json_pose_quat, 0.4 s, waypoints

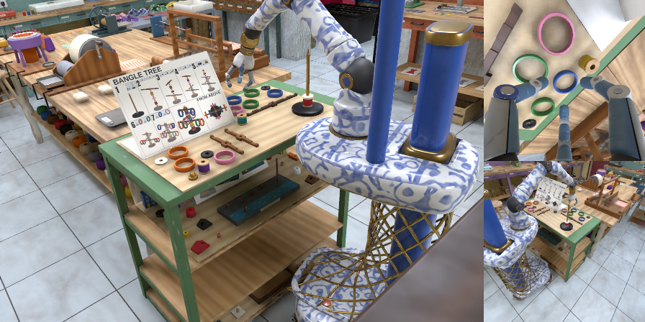R 655 -196 958, 33 4 -94, 94 -6 33, 58, tips 0 -37 146, 32 18 147, -32 18 147. Base. Camera -343 1122 1560, 52 -68 -51, -82 -57 -7
{"arm": {"position": [0.655, -0.196, 0.958], "rotation": [0.099, 0.714, 0.679, 0.137], "gripper": 0.058, "thumb": [0.000, -0.037, 0.146], "index": [0.032, 0.018, 0.147], "middle": [-0.032, 0.018, 0.147]}, "base": [0.000, 0.000, 0.000]}

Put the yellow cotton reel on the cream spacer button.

{"arm": {"position": [0.709, -0.157, 0.943], "rotation": [0.128, 0.582, 0.781, 0.186], "thumb": [0.000, -0.037, 0.147], "index": [0.032, 0.019, 0.147]}}
